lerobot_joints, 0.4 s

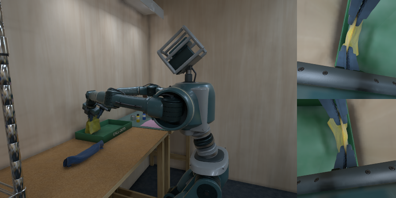R joints 94 13 -97 43 -76 58 -69, 711 -81 125, 40 34 -85, 90 4 44, 4. L joints 95 -3 -104 30 -72 56 118, 712 -7 123, 42 -31 -85, -90 -3 -43, 4. Torso joints 350. Base. Camera -174 912 434, 42 -89 -14, -90 -43 -2
{"right_j1.pos": 94.0, "right_j2.pos": 13.2, "right_j3.pos": -96.7, "right_j4.pos": 42.7, "right_j5.pos": -76.3, "right_j6.pos": 57.9, "right_j7.pos": -69.5, "right_grip.pos": 3, "left_j1.pos": 95.2, "left_j2.pos": -2.5, "left_j3.pos": -104.0, "left_j4.pos": 29.7, "left_j5.pos": -71.8, "left_j6.pos": 56.4, "left_j7.pos": 117.6, "left_grip.pos": 3, "t1.pos": 350.2, "forward.pos": 0.0, "left.pos": 0.0, "turn_left.pos": 0.0}

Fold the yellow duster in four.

{"right_j1.pos": 94.0, "right_j2.pos": 13.2, "right_j3.pos": -96.8, "right_j4.pos": 42.8, "right_j5.pos": -76.5, "right_j6.pos": 57.7, "right_j7.pos": -69.4, "right_grip.pos": 0, "left_j1.pos": 95.1, "left_j2.pos": -2.7, "left_j3.pos": -104.1, "left_j4.pos": 29.3, "left_j5.pos": -71.9, "left_j6.pos": 56.2, "left_j7.pos": 117.6, "left_grip.pos": 5, "t1.pos": 350.2, "forward.pos": 0.1, "left.pos": 0.2, "turn_left.pos": 0.0}
